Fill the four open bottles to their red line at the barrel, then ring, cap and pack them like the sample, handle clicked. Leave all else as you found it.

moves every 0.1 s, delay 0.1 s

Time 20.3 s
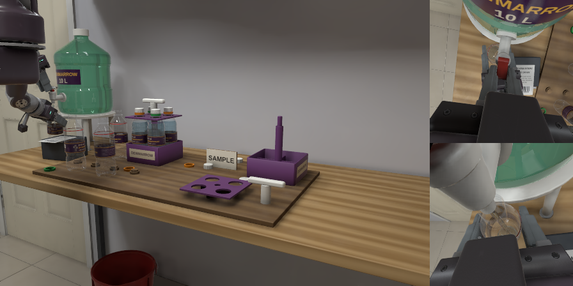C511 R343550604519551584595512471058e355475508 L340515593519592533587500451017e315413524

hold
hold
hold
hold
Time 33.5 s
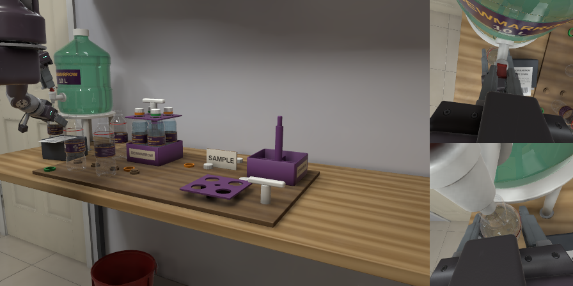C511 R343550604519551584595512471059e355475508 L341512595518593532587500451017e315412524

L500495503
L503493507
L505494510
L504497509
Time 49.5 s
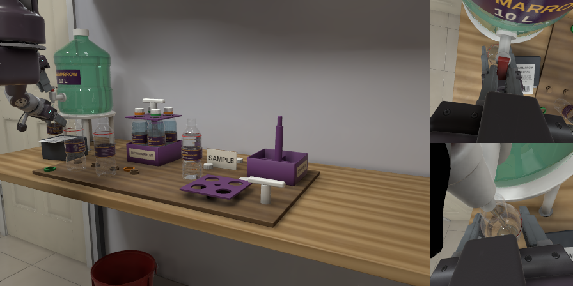C511 R342550603519552583595513471060e354473508 L340515592519593533587500450017e315413524

hold
hold
hold
hold
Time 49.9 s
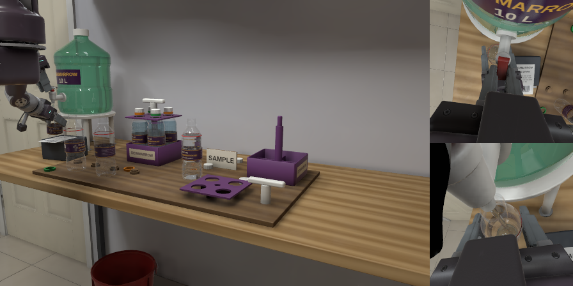C511 R342550603519552583595513471060e354473508 L340515592519593533587500450017e315413524

hold
hold
hold
hold
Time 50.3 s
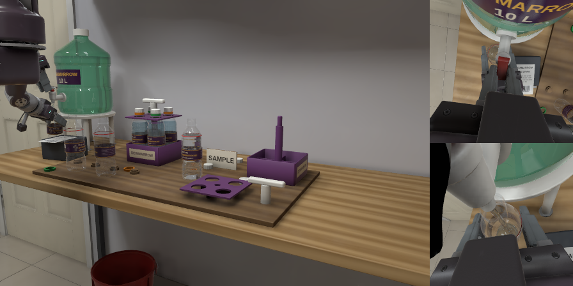C511 R342550603519552583595513471060e354473508 L340515592519593533587500450017e315413524

hold
hold
hold
hold
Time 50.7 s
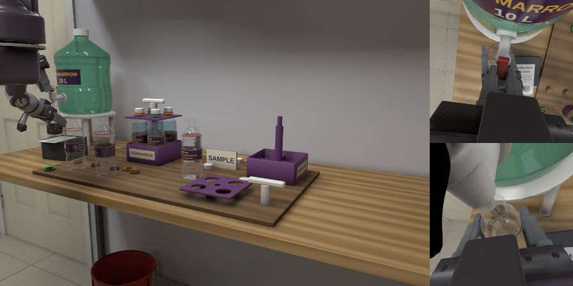C511 R342550603519552583595513471060e354473508 L340515592519593533587500450017e315413524

hold
hold
hold
hold
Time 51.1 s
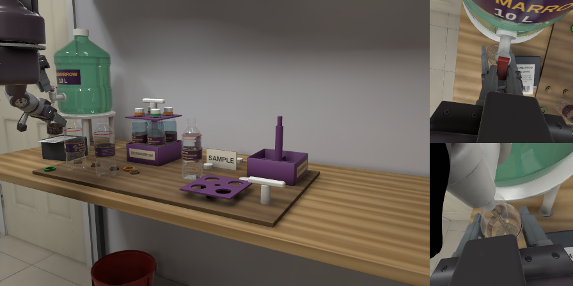C511 R342550603519552583595513471060e354473508 L340515592519593533587500450017e315413524

hold
hold
hold
hold
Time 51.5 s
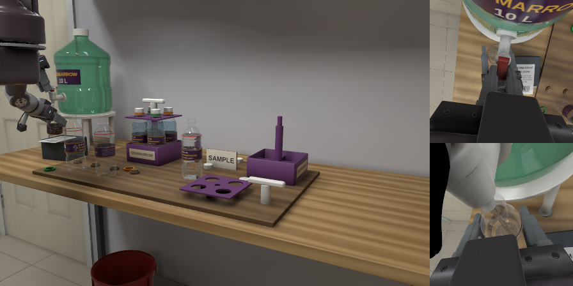C511 R342550603519552583595513471060e354473508 L340515592519593533587500450017e315413524

hold
hold
hold
hold
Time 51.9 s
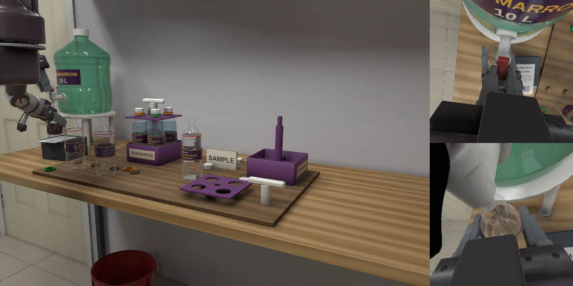C511 R342550603519552583595513471059e354473508 L340515592519593533587500450017e315413524

R499500499501500500497
hold
hold
R499500499500500500497
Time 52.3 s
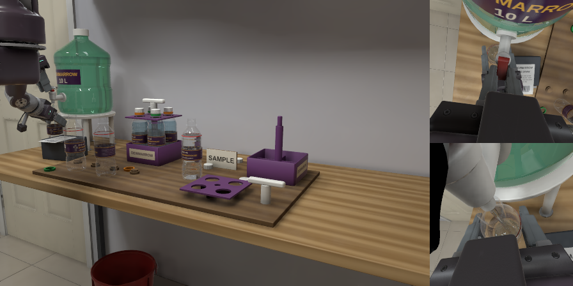C511 R342550603519551584595513471059e354473508 L340515592519593533587500450017e315413524

R499500499500500500497
R499500499500500500497
R499500499500500500497
R500500498500500500497
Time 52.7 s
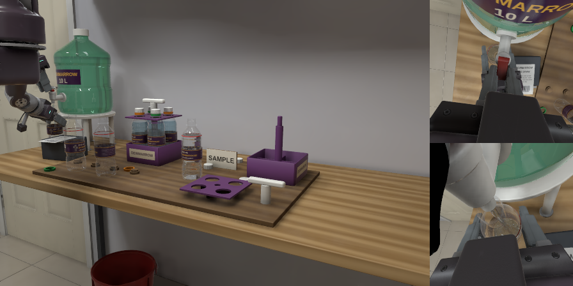C511 R342550603519551584595513471058e354473508 L340515592519593533587500450017e315413524

R500500498500500500497
R499500499500500500497
R499500499500500500497
R499500499500500500497
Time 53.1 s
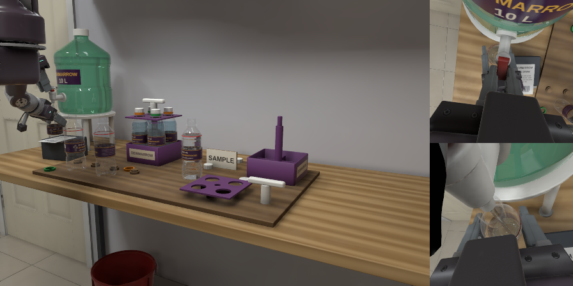C511 R342550603518552584595513471058e355473508 L340515592519593533587500450017e315413524

R499500499500500499497
R499500499500500499497
R499500499500500500497
R499500498500500500497
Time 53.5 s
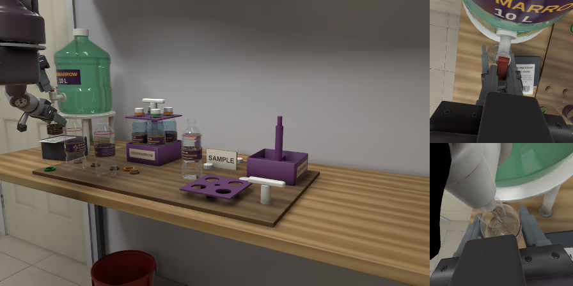C511 R342550603519552583595512471058e354473508 L340515592519593533587500450017e315413524

R499500498501500500497
R499500499501500500497
R499500499500500500497
R499500499500500500497
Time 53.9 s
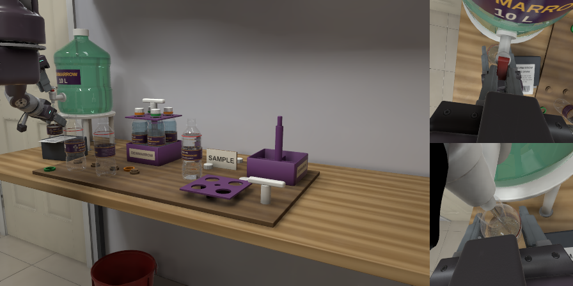C511 R342550603519551584595513471058e354473508 L340515592519593533587500450017e315413524

hold
R499500499500500500497
R499500499500500500497
R500500498500500500497
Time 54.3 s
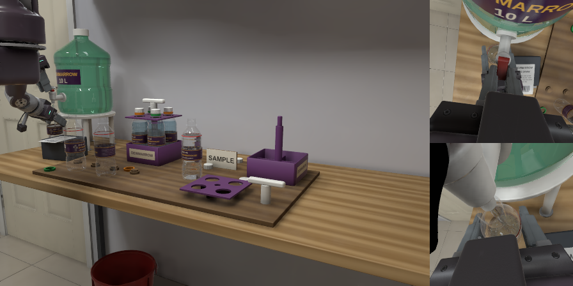C511 R342550603519552584595513471058e354473508 L340515592519593533587500450017e315413524

R500500498500500500497
R499500499500500500497
R499500499500500500497
R499499499500500500497
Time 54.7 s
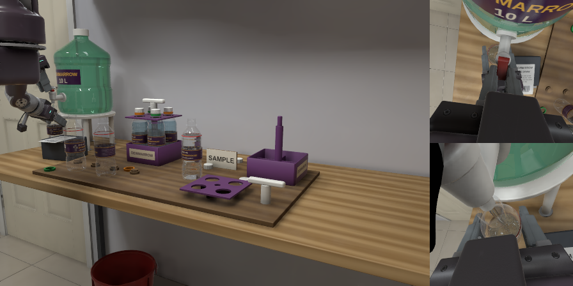C511 R342550603518552584595513471058e354473508 L340515592519593533587500450017e315413524

R499499499500500500497
R499500499
R499500499501500500497
R499500499501500499497
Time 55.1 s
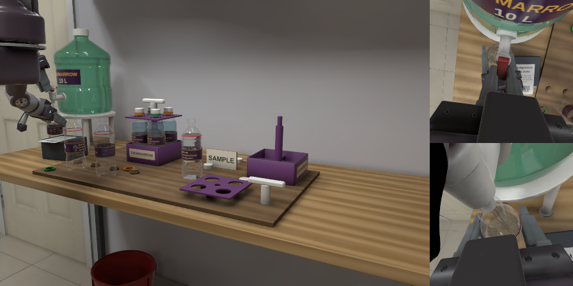C511 R342550603518552584595513471058e355473508 L340515592519593533587500450017e315413524

R499500498500500499497
R499500498500500500497
hold
R499500499500500500497
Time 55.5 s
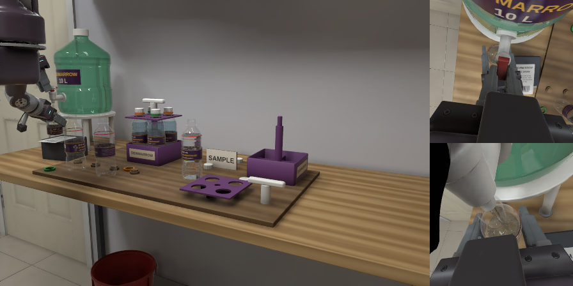C511 R342550603519551584595513471058e354473508 L340515592519593533587500450017e315413524

R499500499500500500497
R499500499500500500497
hold
hold
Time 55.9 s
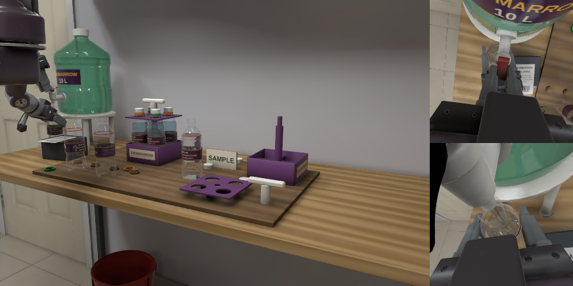C511 R342550603519552584595513471058e354473508 L340515592519593533587500450017e315413524

hold
hold
hold
L500495501
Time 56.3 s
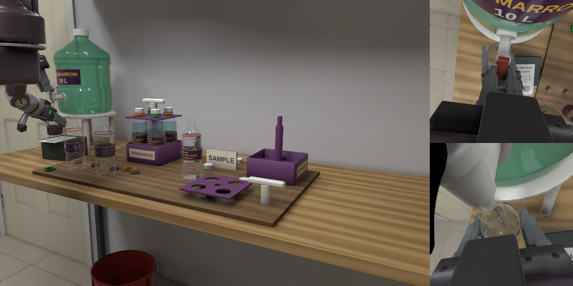C511 R342550603519552584595513471058e354473508 L340515592519593533587500450017e315413524

L502488505
L505484511
L507486514
L507492514
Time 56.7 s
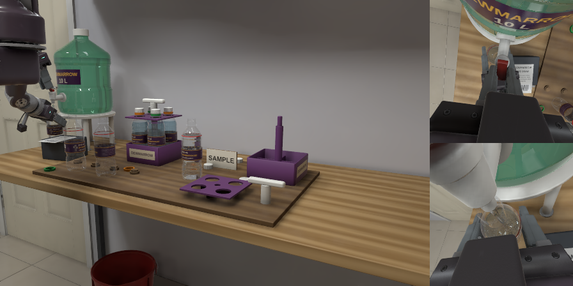C511 R342550603519552584595513471058e354473508 L341511595518593531587500450017e315413524

R500500499 L507496513501500499497
L504499508
R499500498500500500497
R499500498500500500497 L500500501
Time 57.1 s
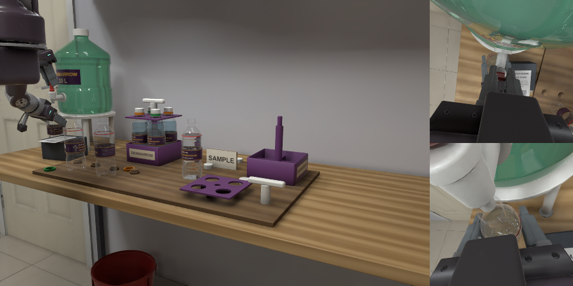C511 R342550603519552584595513471058e354473508 L343510599517593531587500451017e316415526

R499500499500500500497
R500499499500500500497
R500499499501500500497 L500500501501500499500
R499500499501500500497
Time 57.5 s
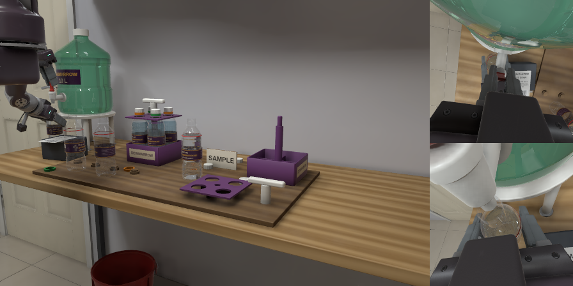C511 R342550603518552584595513471058e355473508 L343510599518593531587500450017e316415526

R499501498500500500497
R499500498500500500497
hold
hold
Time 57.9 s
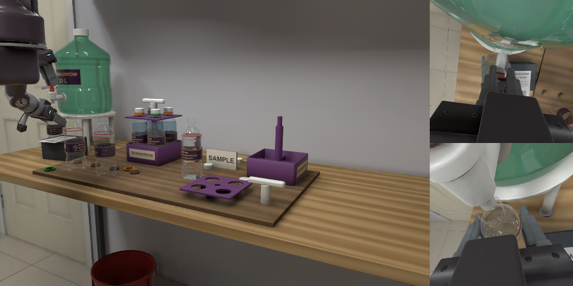C511 R342550603518551584595513471058e354473508 L343510599518593531587500450017e316415526

R500500499 L497501496502500498500
L494502490
R499499499500500500497 L492504486501500499500
R498498498500500500497 L491507486
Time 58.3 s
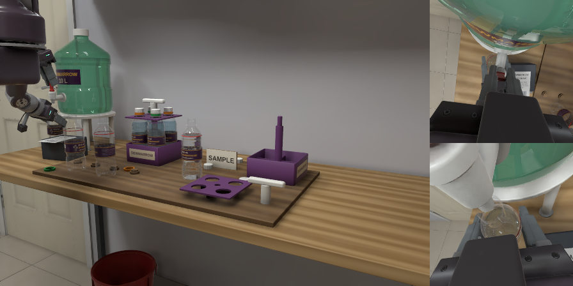C511 R343550603518552584595513471058e355473508 L343510598519592534587500450017e315412524

R498499497500500500497
R499500498500500500497 L497502496
L499500498
hold
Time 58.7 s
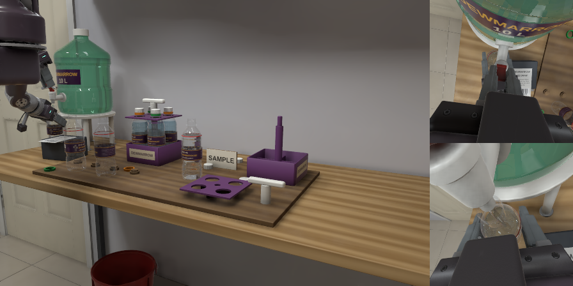C511 R342550603518552583595513471058e354473508 L341511596519592534587500450017e315412524

hold
hold
hold
hold
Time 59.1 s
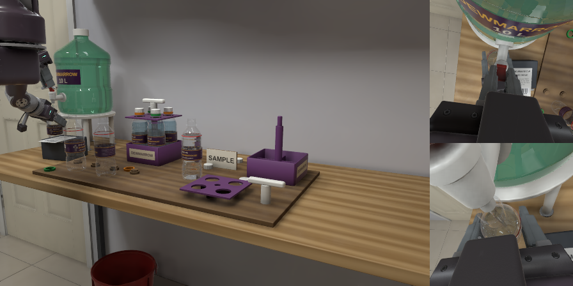C511 R342550603518552583595513471058e354473508 L341511596519592534587500450017e315412524

L500498502
L503496506
L505495511
L506497512
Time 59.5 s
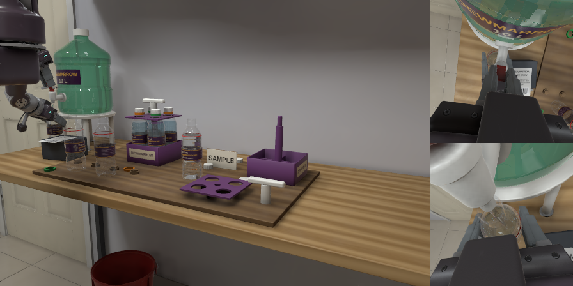C511 R342550603518552584595513471058e354473508 L342510597519593533587500450017e316413525

L504499508
R499499498
hold
hold
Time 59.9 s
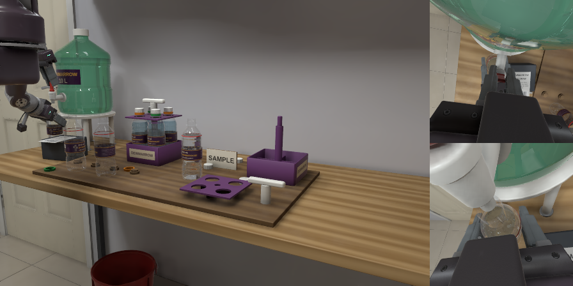C511 R342550603518552584595513471058e354473508 L344510600518593533587500450017e316415526

hold
hold
hold
R500500499500500499497
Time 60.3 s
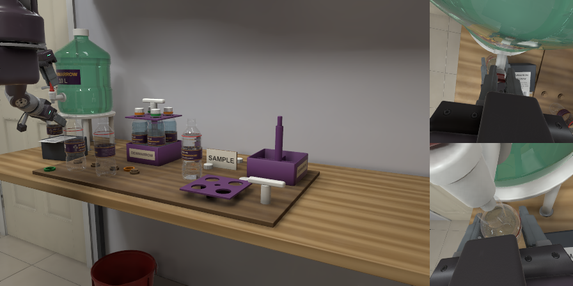C511 R342550603518552584595513471058e355473508 L344510600518593533587500450017e316415526

R499500498 L501499502501500499513
R492499488
R485496476 L501498503
R484491470 L499500499
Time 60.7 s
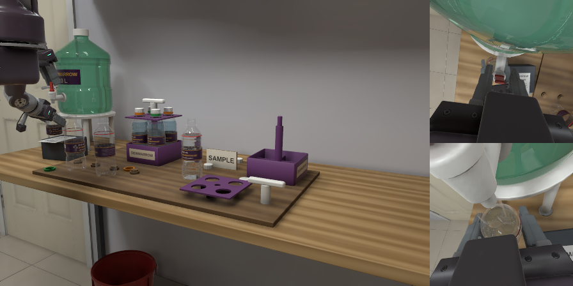C511 R340550600518552584595512471058e352470506 L345510601519593533587500450030e316415526

R484484467500501500497
R488472464500501500497 L497500495
R493460461499502499497e498452483 L496500494e503506504
R501453459499502499497e503445480 Le503505503
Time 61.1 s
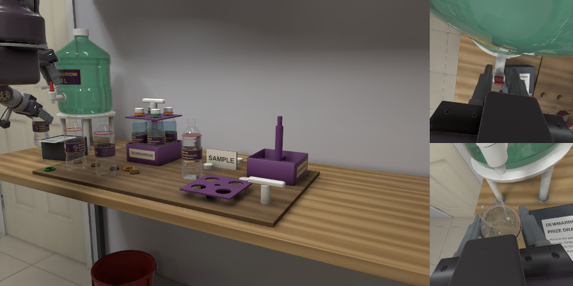C511 R335540585519552583595512471057e348452499 L344509600519592533587500450030e316414525

R509452459499502499500
R520455460499503499497
R530459462499503498497
R542466466499503498500
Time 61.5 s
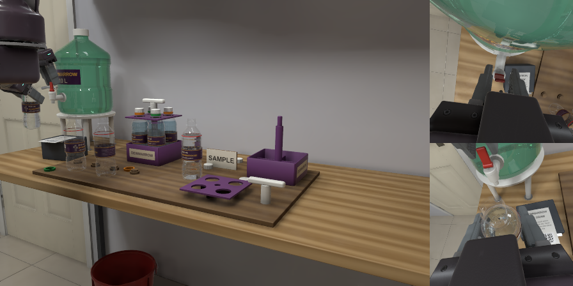C511 R341519567521553582595511469057e352428488 L344509600519592533587500450030e316414525

R551473471
R557479474500502499497
R560484476499503498500
R560489476
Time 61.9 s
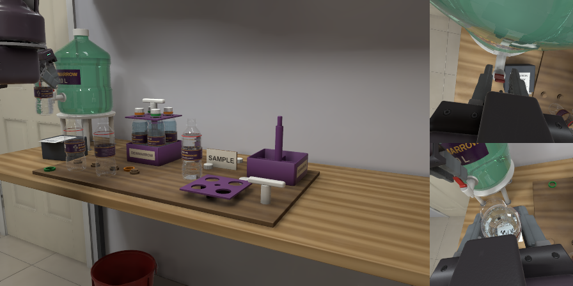C511 R363507555522554581594510468057e367413479 L344509600519592533587500450030e316414525

R561492475500502498500
R562495473500503498500e537488493 Le504508504
R561497472499503498500e534487502 Le504509504
R560499471e536489510 Le504509504
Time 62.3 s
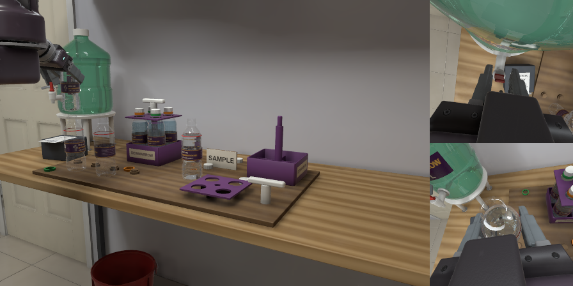C511 R390504544525554580594508465057e382406475 L344509600519592533587500450030e316414525

R560502470499502498500e541494510 Le504508504
R561504470499503498500e547499508 L498501498e504508504
R561505469e552503501
R559507468499503498500
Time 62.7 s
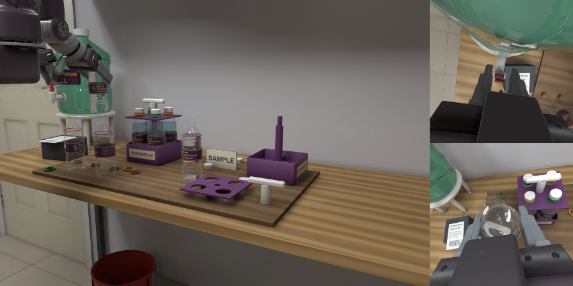C511 R417505532527555579593507464057e400404475 L344509600519592533587500450030e316415525

R559508466
R557512467499502498500
R555519466498503498500
R547531466498504498500
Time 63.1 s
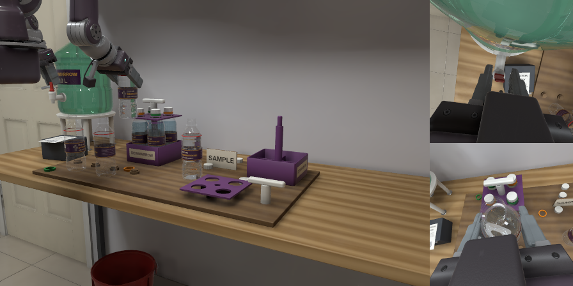C511 R442509519529555578592505462057e423409467 L344509600519592533587500450030e316415525

R537542466498503498500
R521551469498503498500
R508556473497504498500
R498552480497503499497
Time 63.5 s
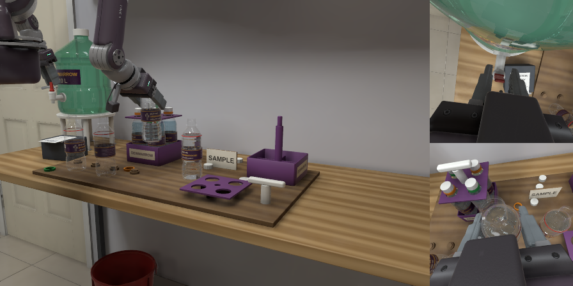C511 R456529506533556576591502459057e441430461 L344509600519592533587500450030e316415525

R493543487498502500500
R494534493
R496526496
R497517498
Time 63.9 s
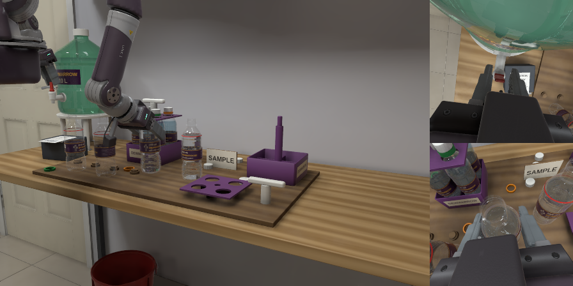C511 R455546501536557574590501456057e445447460 L344509600519592533587500450030e316415525

R498510498
R498505498
R497505499499500500523
hold
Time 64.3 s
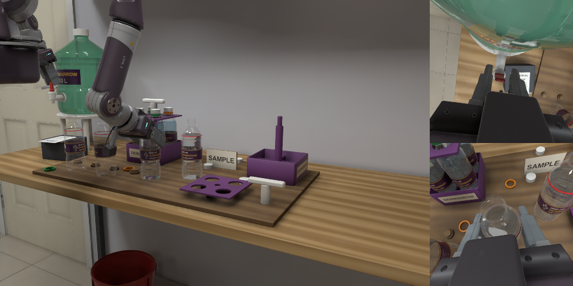C511 R455549501536557574590501456057e445449460 L344509599519592533587500450030e316415525

hold
hold
R498500498
hold
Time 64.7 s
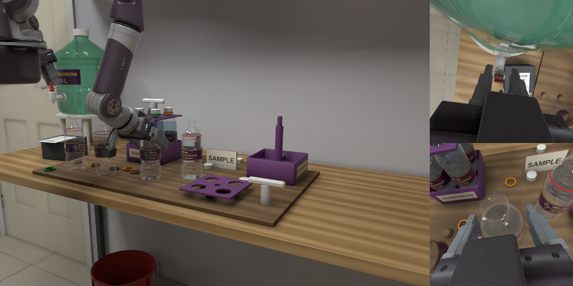C511 R455550501535557574590500456080e445449461 L344509600519592533587500450030e316415525

hold
hold
R493490487
R488478475
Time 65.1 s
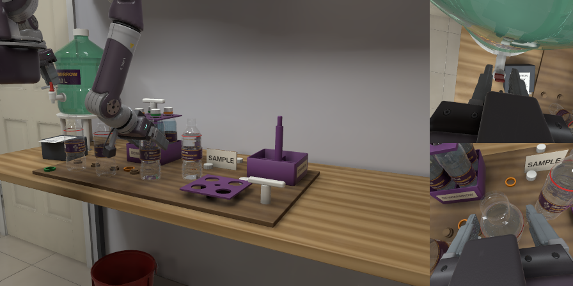C511 R454550501535558574590500456080e445448458 L344509600519592533587500450030e316415525

R487471474500501499500
R489467481500503499500
R497461498500507500500
R504455516501510500500
